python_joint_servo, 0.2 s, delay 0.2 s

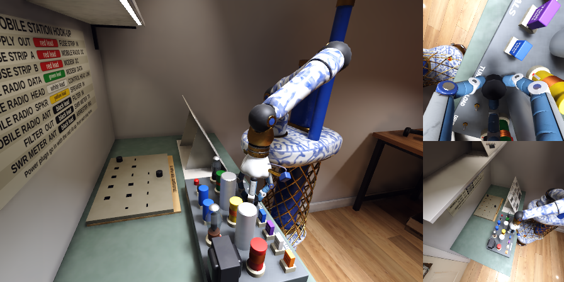R joints -82 54 -60 102 58 57 15, 428 319 81, 5 4 -100, 96 -27 3, 32, tips 0 -23 146, 22 13 146, -20 12 146. Torso joints 576. Base. Camera 795 711 497, -45 -80 -40, -88 48 3
arm.servo_j([-1.439, 0.942, -1.053, 1.776, 1.006, 0.988, 0.254])
arm.gripper.move(0.032)
arm.move_thumb(0.000, -0.023, 0.146)
arm.move_index(0.022, 0.013, 0.146)
arm.move_middle(-0.020, 0.012, 0.146)
torso.move(0.576)
base.move(0.000, 0.000, 0.000)

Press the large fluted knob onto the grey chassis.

arm.servo_j([-1.435, 0.947, -1.048, 1.773, 1.010, 0.985, 0.252])
arm.gripper.move(0.018)
arm.move_thumb(0.000, -0.004, 0.136)
arm.move_index(-0.005, -0.004, 0.129)
arm.move_middle(0.005, -0.002, 0.132)
